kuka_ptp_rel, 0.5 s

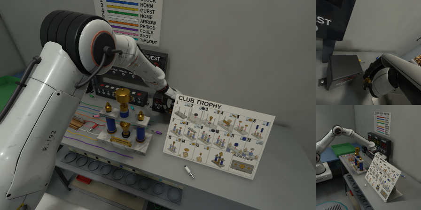R joints 8 42 85 -58 38 69, 775 -176 67, 0 0 -100, 65 -76 0, 8, tips 21 53 176, 34 82 178, 9 82 177, -14 60 80, -31 60 72. Torso joints 574. Base. Camera 92 -240 634, 77 16 -62, 26 -96 8

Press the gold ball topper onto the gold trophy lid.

PTP_REL {A1 -0.33, A2 -7.20, A3 -0.59, A4 5.50, A5 6.88, A6 -10.56}
GRIP(0.0)
SET_ring({ring_x -0.9, ring_y 1.3, ring_z -0.9})
